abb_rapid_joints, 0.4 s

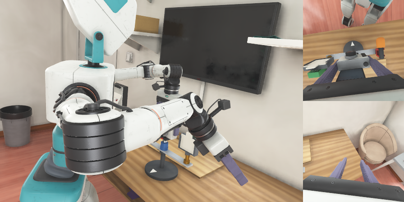R joints 132 76 -126 129 -115 63 60, 507 -319 253, 67 0 -74, 0 -100 0, 54. L joints 96 29 -82 110 -81 98 -67, 391 86 220, 0 0 -100, -53 85 0, 108. Torso joints 335. Base. Camera 150 -849 600, 16 95 -26, 99 -14 9
T_ROB_R: MoveAbsJ [132.3,75.7,-126.4,129.2,-114.8,62.5,59.6], vmax, fine, tool0;
T_ROB_R: g_MoveTo 54.3;
T_ROB_L: MoveAbsJ [96.3,29.3,-82.4,109.6,-80.9,98.3,-66.5], vmax, fine, tool0;
T_ROB_L: g_MoveTo 107.8;
Set_torso [335.4];
Set_base [0.0,0.0,0.0];

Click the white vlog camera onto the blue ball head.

T_ROB_R: MoveAbsJ [132.1,75.3,-126.4,128.8,-114.6,62.3,59.6], vmax, fine, tool0;
T_ROB_L: MoveAbsJ [94.9,29.4,-83.3,109.7,-82.5,97.3,-66.8], vmax, fine, tool0;
T_ROB_L: g_MoveTo 97.8;
Set_base [-0.1,0.0,0.0];
